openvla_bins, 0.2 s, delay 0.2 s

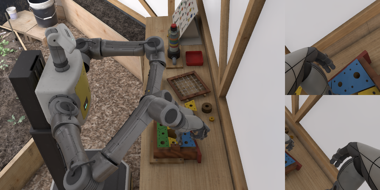R 179 163 1160, 7 72 69, 95 -27 19, 66, tips 12 10 134, 25 92 135, 7 92 135, -11 43 71. L 210 167 1491, 8 73 68, -99 11 0, 63, tips 12 -11 134, 25 -90 135, 7 -90 135, -11 -44 71. Base. Camera 1268, -7 -72 -69

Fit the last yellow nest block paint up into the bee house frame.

128 128 128 128 128 128 162 128 128 128 128 128 128 128 128 128 128 128 128 128 127 127 128 128 128 153 128 128 128 128 128 128 128 128 128 128 128 128 128 128 128
